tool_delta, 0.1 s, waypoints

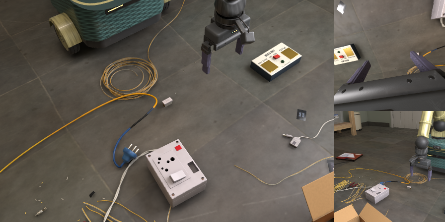R 127 594 629, 0 100 0, -80 0 -59, 110. Camera 776, -3 79 61, 100 4 0

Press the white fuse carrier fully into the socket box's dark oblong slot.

R500500509
